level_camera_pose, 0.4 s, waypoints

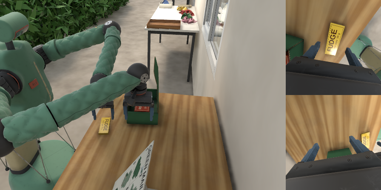R -19 569 726, 0 100 0, -100 0 8, 99. L -207 686 875, 0 100 0, -100 0 -4, 82. Base. Camera 753, 0 53 85, 100 0 0
R495642431500600500400500508099 L448672469500600500400500496082 B500500500

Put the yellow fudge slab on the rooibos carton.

L448684468500600500400500497082
